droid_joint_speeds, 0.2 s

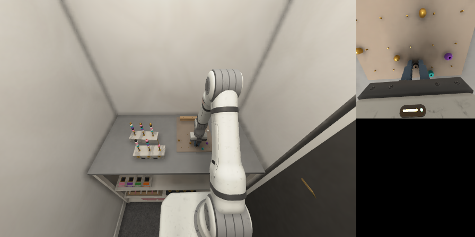R joints 1 40 121 0 19 -1, 505 -4 872, 1 0 -100, 0 -100 0, 15. Torso joints 581. Base. Camera 7 148 1617, 72 -2 -69, -3 -100 0

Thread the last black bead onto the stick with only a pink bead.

[-0.05, -0.30, 0.04, 0.00, 0.26, 0.05, 0.89, -0.001, 0.000, 0.000, 0.00]
